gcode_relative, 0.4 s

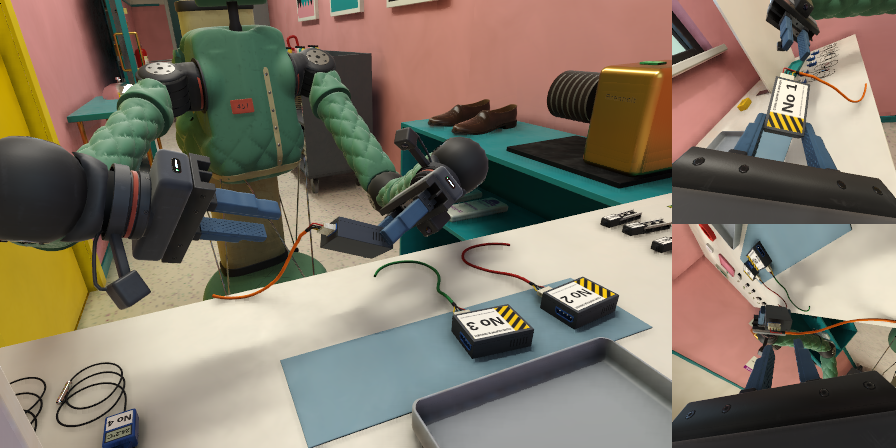R 995 -302 157, -2 92 -39, -49 -35 -80, 28. L 1020 -161 101, 29 -93 -21, -78 -10 -62, 50. Camera 1402 -430 343, -80 43 -42, 50 86 -5

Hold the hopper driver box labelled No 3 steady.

T1 G91 G1 X-6.0 Y1.0 Z1.7 A-14.6 B-7.6 C-1.7 S27.9
T2 G91 G1 X19.9 Y-3.6 Z-21.9 A8.7 B13.4 C6.1 S39.7
